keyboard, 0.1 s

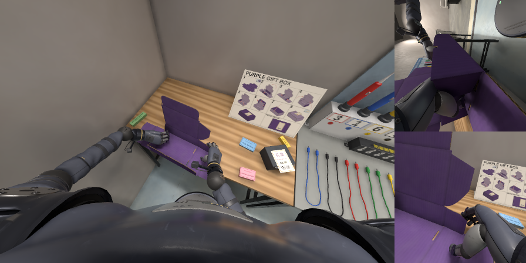R 43 681 281, -34 84 43, 45 -26 86, 60, tips 15 9 124, 21 84 125, 4 84 125, -12 85 122, -27 87 109. L -198 704 392, 39 66 64, -86 1 52, 1, tips 16 -43 121, 20 -60 125, 4 -57 124, -12 -55 122, -28 -57 110. Base. Head 5 59. Camera 723, 0 86 52, 100 0 0

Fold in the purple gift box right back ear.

R> a7 r2 s9 x1 L> x1
